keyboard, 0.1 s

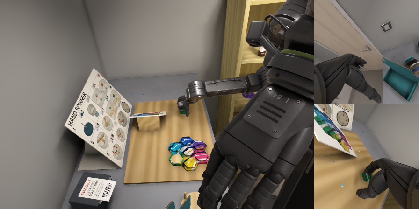R 65 690 817, 0 100 -1, -40 1 91, 48, tips 12 9 105, 20 69 105, 5 70 105, -8 34 55, -18 33 50. L 71 229 145, 0 100 0, 82 0 57, 81, tips 13 10 103, 18 -89 104, 3 -90 105, -11 -90 102, -24 -88 86. Base. Camera 749, -6 61 79, 100 10 0

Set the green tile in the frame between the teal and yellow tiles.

R> w7 e4
